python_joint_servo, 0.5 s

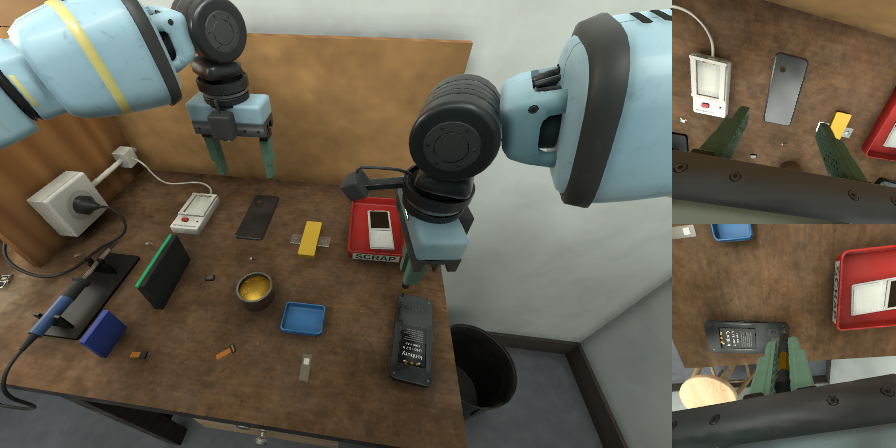R joints 151 20 -113 103 111 -72 156, 485 -57 83, 0 1 -100, 99 16 0, 12. L joints 135 30 -93 69 98 -95 39, 641 226 117, -1 -1 -100, 1 -100 0, 76. Torso joints 268. Base. Head 8 45. Camera 236 11 411, 70 10 -71, 14 -99 0
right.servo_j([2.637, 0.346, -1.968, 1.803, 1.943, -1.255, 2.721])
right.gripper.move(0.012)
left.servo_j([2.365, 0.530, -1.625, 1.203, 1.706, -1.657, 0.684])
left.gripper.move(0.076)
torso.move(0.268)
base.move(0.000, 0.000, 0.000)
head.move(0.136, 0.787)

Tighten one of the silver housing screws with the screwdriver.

right.servo_j([2.562, 0.369, -1.859, 1.792, 1.885, -1.354, 1.871])
right.gripper.move(0.000)
